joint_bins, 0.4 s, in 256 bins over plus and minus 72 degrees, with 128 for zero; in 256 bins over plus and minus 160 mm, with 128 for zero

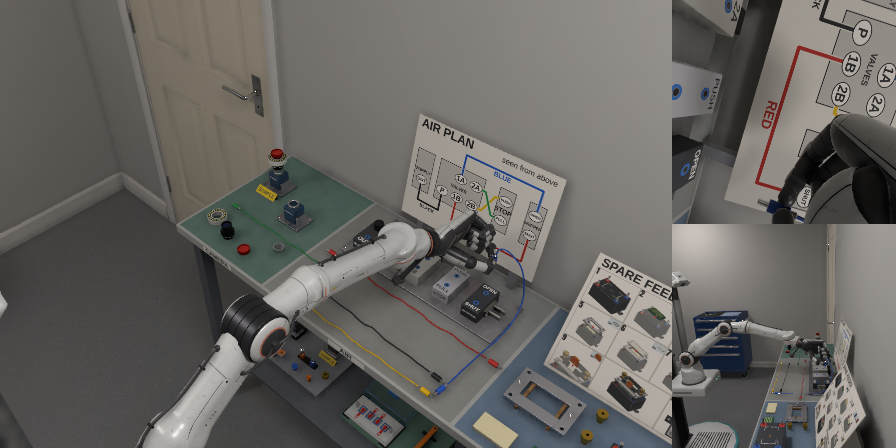R joints 2 49 57 -83 23 1, 982 -167 161, 43 -81 -40, 88 47 -1, 0, tips 24 52 154, 26 78 157, 9 64 88, -14 61 80, -31 59 72. Torso joints 430. Base. Camera -128 -658 1307, 55 51 -66, 67 -75 -1

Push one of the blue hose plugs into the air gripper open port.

128 133 134 93 128 165 0 128 128 128 128 128 128 128 128 128 128 128 128 128 128 128 128 128 128 128
